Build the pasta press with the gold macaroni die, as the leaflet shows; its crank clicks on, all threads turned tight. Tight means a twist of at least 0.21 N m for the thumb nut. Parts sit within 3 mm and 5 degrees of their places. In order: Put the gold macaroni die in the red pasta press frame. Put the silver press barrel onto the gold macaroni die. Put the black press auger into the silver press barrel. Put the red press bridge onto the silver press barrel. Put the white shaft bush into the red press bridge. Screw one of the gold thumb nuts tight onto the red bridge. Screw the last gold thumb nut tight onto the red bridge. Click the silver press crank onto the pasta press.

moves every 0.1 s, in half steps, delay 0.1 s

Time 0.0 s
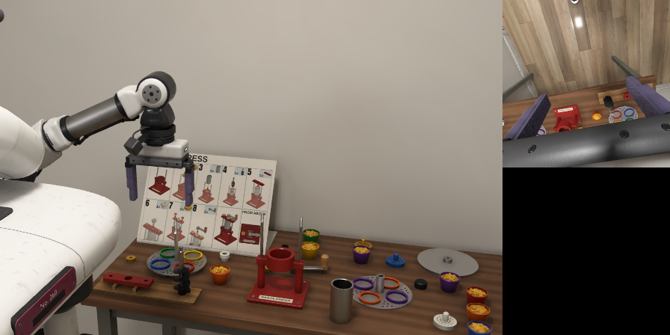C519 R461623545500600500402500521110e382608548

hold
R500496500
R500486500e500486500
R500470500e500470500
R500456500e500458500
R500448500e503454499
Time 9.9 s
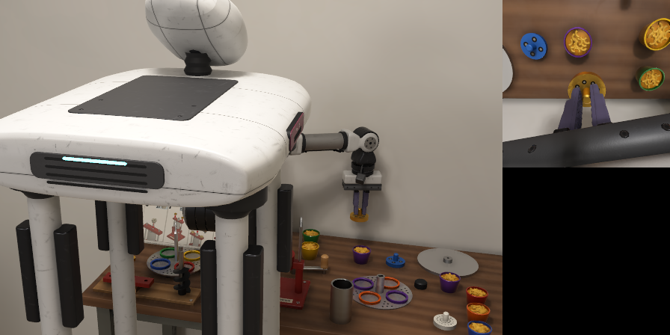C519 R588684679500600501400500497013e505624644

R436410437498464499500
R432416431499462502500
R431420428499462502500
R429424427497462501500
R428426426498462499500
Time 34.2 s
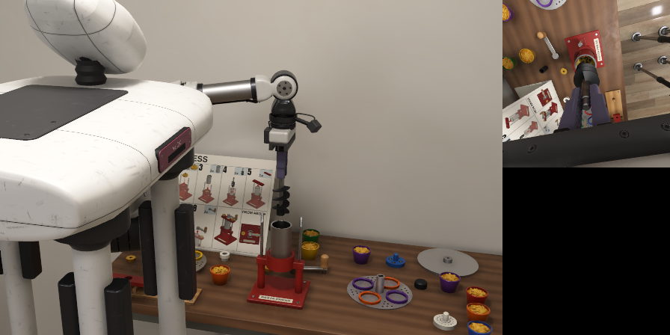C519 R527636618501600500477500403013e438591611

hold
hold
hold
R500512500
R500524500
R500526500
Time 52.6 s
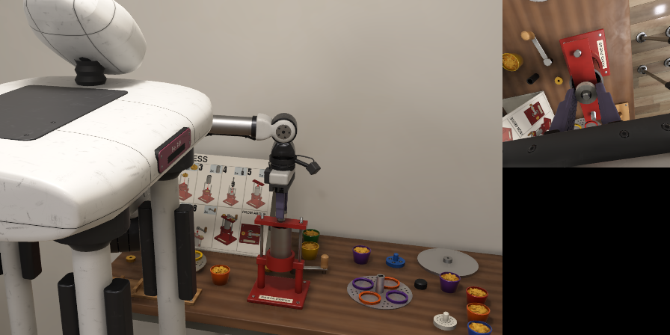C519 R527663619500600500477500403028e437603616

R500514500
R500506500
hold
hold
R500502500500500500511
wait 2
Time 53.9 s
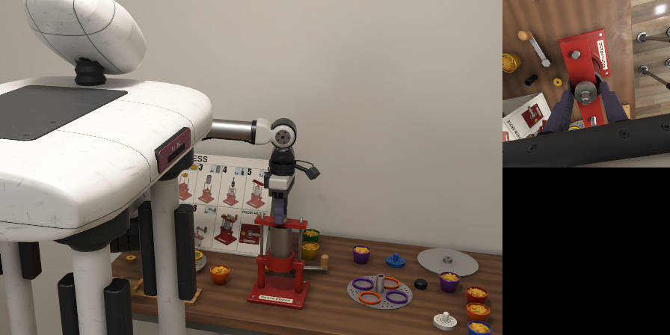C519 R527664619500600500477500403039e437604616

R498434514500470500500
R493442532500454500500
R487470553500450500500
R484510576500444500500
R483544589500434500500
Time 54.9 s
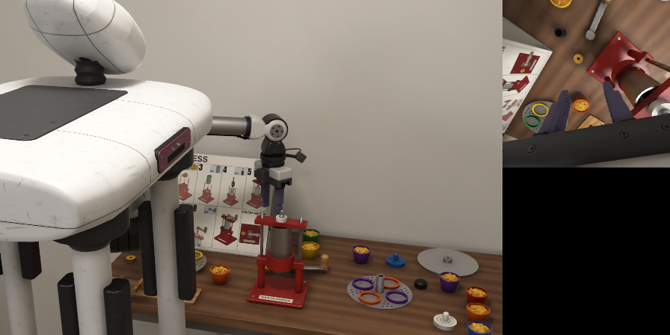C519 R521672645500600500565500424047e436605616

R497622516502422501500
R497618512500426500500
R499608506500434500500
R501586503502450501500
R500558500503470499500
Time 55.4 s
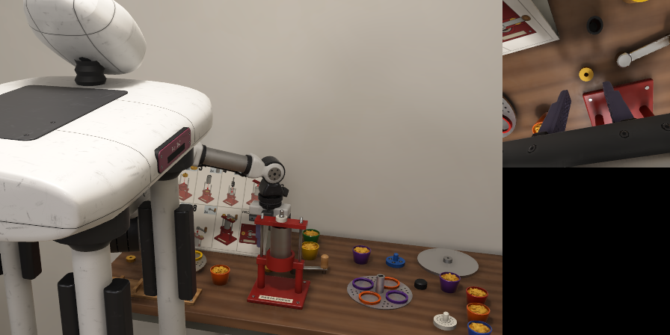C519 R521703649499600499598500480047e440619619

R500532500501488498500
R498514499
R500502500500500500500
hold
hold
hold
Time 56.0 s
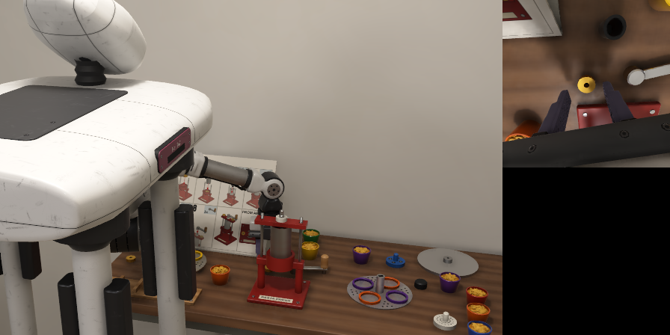C519 R520712649500600500600500494047e441623620

R499516502
R501532503
R502538501
R500532500500500500460
R498520499500500500460
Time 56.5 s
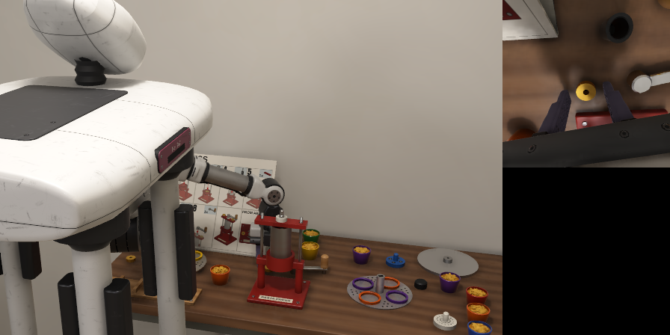C519 R521717649500600500600500494047e442626620

R500508500500500500460
hold
hold
R500500500500500500467
hold
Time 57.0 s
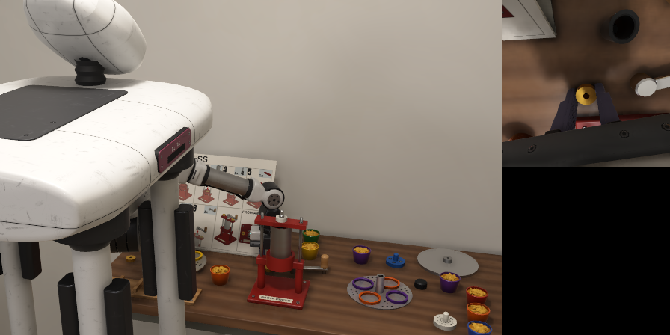C519 R521719649500600500600500494026e442627620

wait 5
R500482500500498500500
R500458500500494500500
R500428500500480500500
R501408498500466500500
R502392495500456500500
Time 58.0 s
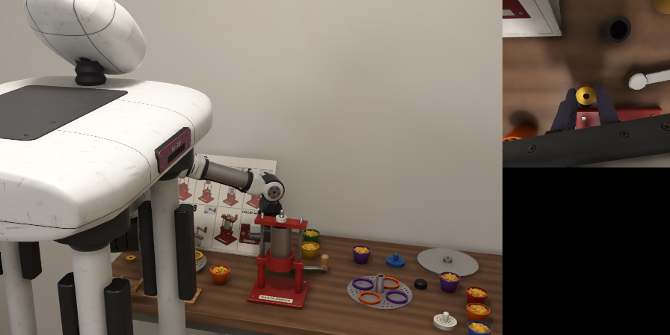C519 R521711649500600500600500500026e441623620

R505384489499450502500
R509378484499448502500
R514380478500450500500
R518384469500450500500
R523390458498450499500e503460488
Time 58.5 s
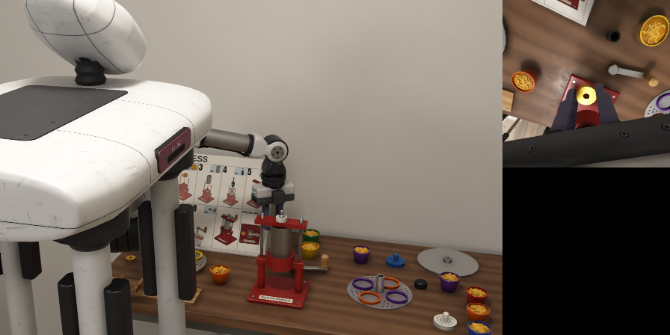C519 R523681646500600500590500543026e439604616

R533398445498450499500e508490497
R538412434499448502500e517504501
R546428420499450502500e531496499
R551444413500452500500e536480492
R546466420500458500500
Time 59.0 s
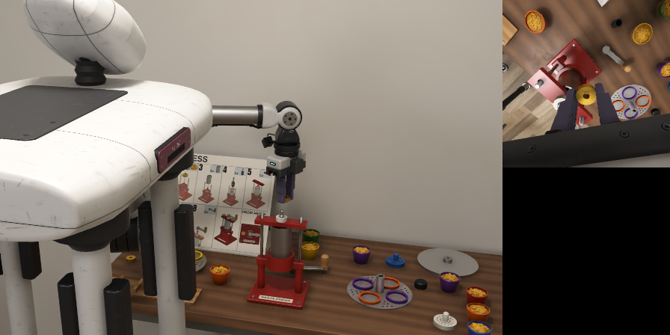C519 R531656631500600500562500579026e443599615

R538486434500466500500
R525510459498478499500
R514522478498488499500
R503518493
hold
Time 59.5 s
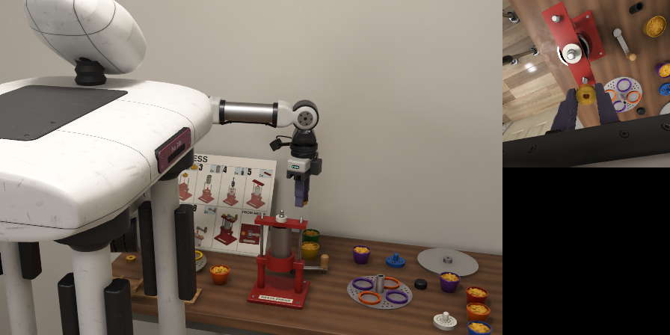C519 R540653616500600500539500592026e450595613

hold
R500500500
R500504500
R500518500500492500500
R500530500500482500500
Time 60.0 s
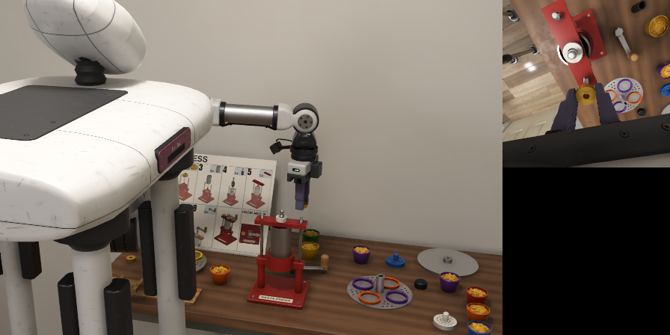C519 R540655616500600500538500592026e450595613

R500534500500484500500
R501530498500490500500
R501528498
R500524500500506500500
R499514502500546500500
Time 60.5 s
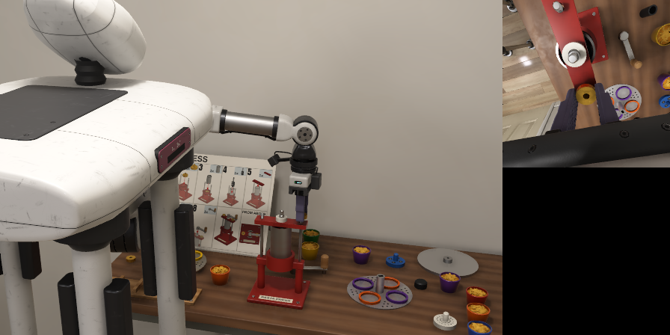C519 R540663615500600500529500596026e450598614

R500504500501590498500
R500504500501612498500
R500504500500616500500
R500504500500618500500
R500504500501618498500
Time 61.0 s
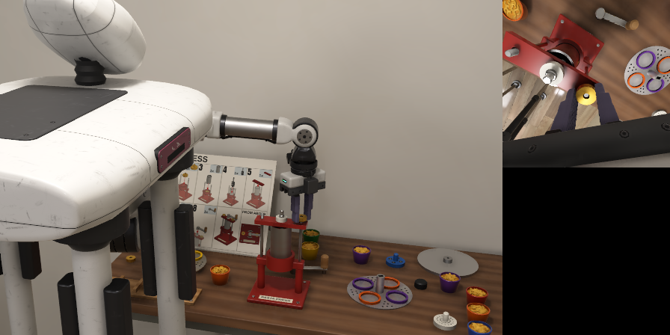C519 R540664616500600500590500543026e450603616

R500504500501618498500
R500504500500616500500e499532508
R500504500500616500500
R500504500500618500500
R500504500500618500500
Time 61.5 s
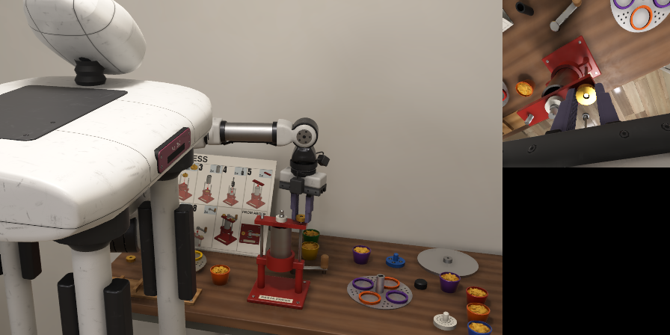C519 R540664616500600500582500443026e450609617

R500504500500618500500
R500504500500618500500
R500504500500618500500
R500504500500618500500
R500504500500618500500
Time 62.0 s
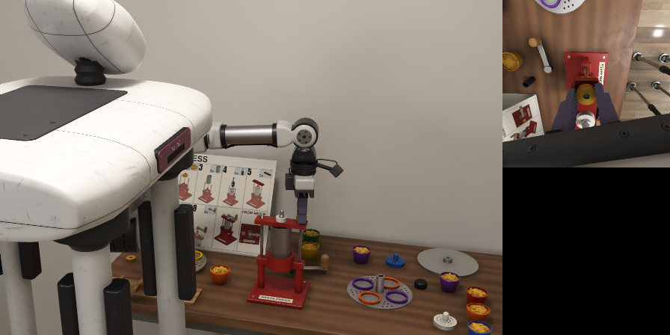C519 R540664615500600500491500400026e450614618

R500504500500618500500
R500504500500616500500
R500504500500616500500
R500504500500618500500
R500504500500618500500
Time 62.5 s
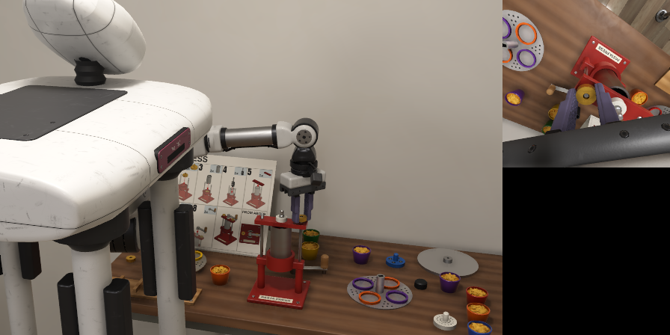C519 R540664615500600500409500458026e451617619

R500504500500618500500
R500504500500618500500
R500504500500618500500
R500504500500618500500
R500504500500618500500e499518502
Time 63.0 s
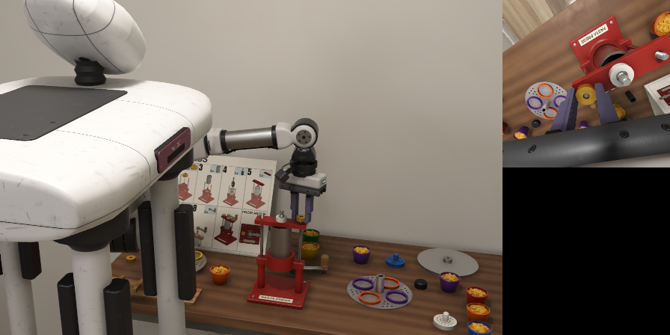C519 R540664615500600500419500558026e451620619

R502504501500616500500
R502504501500610500500
R502504501500572500500
hold
hold
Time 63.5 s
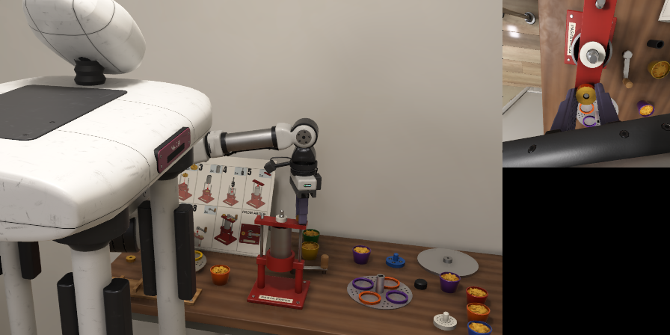C519 R540664615500600500488500599026e451622619

hold
R500504500500496500511
R500502500500482500500
R502502501500444500500
R502502501500404500500
R502502501500384500500
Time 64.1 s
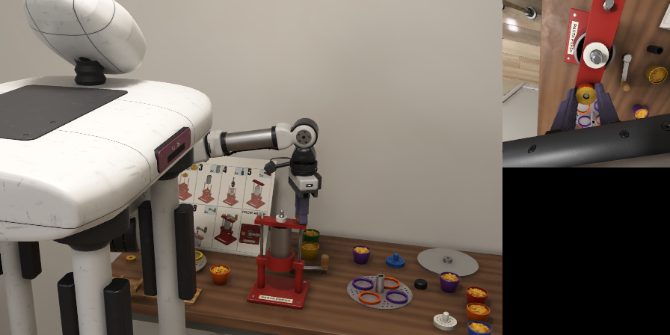C519 R540664615500600500471500596026e451622619

R499500502500380500500e496498500
R497498501500378500500
R498500499500378500500
R500500500500380500500
R500500500500380500500
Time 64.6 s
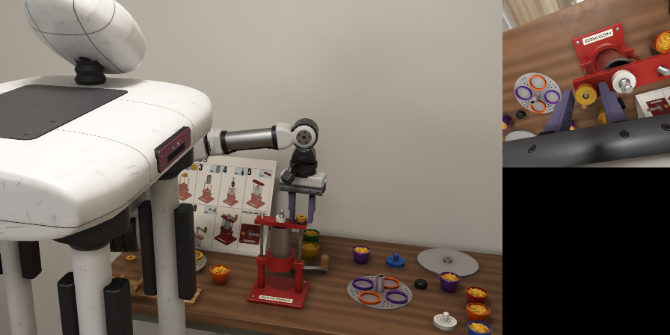C519 R540664616500600500402500520037e451620619

R500500500500380500500
R500500500500380500500
R500500500501380498500
R500500500501380498500e498494499
R500500500498380499500
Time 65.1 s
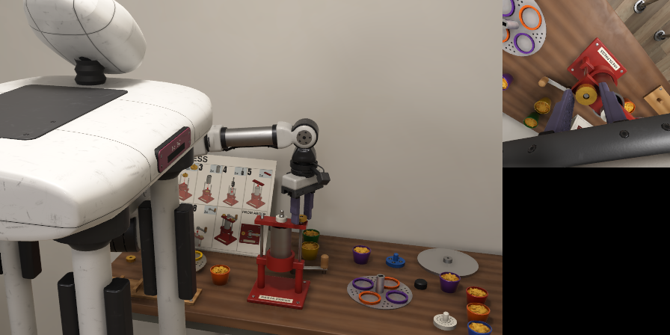C519 R540664615500600500437500423037e450616618

R500500500498378499500
R500500500500378500500
R500500500500380500500
R500500500500380500500
R500500500500380500500
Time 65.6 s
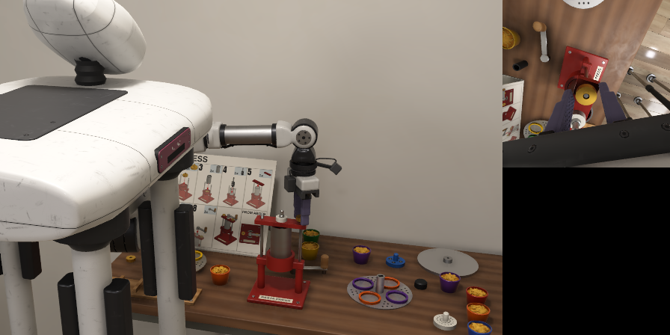C519 R540664615500600500540500408037e450612618

R501500498500380500500
R500500500500380500500
R500500500500380500500e502486496
R500500500500380500500
R500502500498380499500
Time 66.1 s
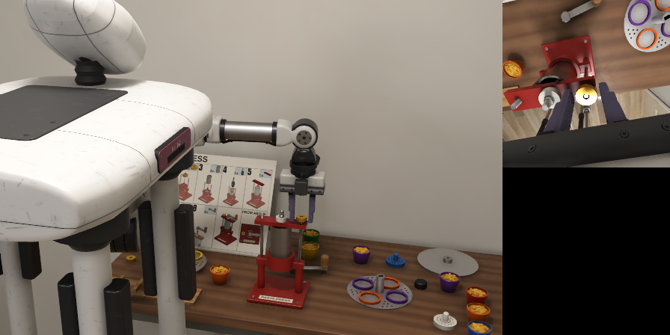C519 R540664615500600500600500493037e450607617

R500500500498380499500
R500498500500380500500
R500500500499384502463
R500500500500416500500
R500500500500460500500
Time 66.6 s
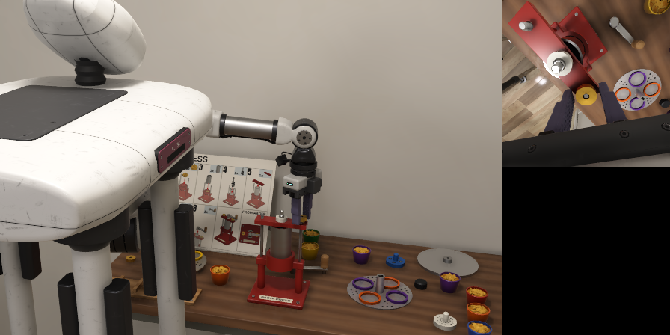C519 R540664615500600500554500584037e450601615

R500500500500526500500
R500500500500582500500
R500500500500610500500
R500500500500616500500
R500500500500616500500
